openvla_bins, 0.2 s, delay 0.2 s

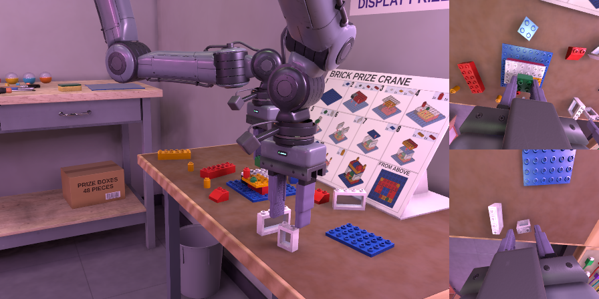R 107 106 674, -1 97 25, 68 19 -71, 42. L 91 17 945, -1 97 25, 44 23 -87, 30. Base. Camera 332, 1 -97 -25

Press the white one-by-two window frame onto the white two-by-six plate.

128 133 130 128 128 128 115 128 130 129 128 128 128 55 128 128 128
